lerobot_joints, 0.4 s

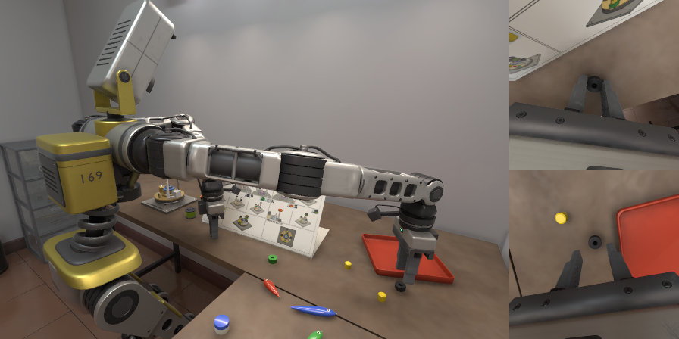R joints 89 78 -104 46 -80 79 -151, 356 -682 55, 0 0 -100, 88 47 0, 39. L joints 94 -21 -110 94 -88 68 82, 232 -155 17, 0 0 -100, -52 -85 0, 23. Torso joints 366. Base. Camera -273 -723 453, 75 60 -28, 63 -78 1
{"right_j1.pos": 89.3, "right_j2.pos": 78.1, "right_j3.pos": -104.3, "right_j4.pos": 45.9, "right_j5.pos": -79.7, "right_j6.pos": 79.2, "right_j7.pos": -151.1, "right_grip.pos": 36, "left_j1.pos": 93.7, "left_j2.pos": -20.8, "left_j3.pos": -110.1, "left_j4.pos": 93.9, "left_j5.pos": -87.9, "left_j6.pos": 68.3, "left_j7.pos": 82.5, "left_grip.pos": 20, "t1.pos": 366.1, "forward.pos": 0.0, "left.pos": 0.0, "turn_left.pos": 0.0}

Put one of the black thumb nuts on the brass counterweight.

{"right_j1.pos": 89.3, "right_j2.pos": 78.2, "right_j3.pos": -104.3, "right_j4.pos": 46.0, "right_j5.pos": -79.8, "right_j6.pos": 79.3, "right_j7.pos": -151.0, "right_grip.pos": 36, "left_j1.pos": 98.6, "left_j2.pos": -15.9, "left_j3.pos": -105.1, "left_j4.pos": 99.9, "left_j5.pos": -84.6, "left_j6.pos": 71.4, "left_j7.pos": 85.6, "left_grip.pos": 0, "t1.pos": 366.1, "forward.pos": 0.0, "left.pos": 0.0, "turn_left.pos": 0.0}
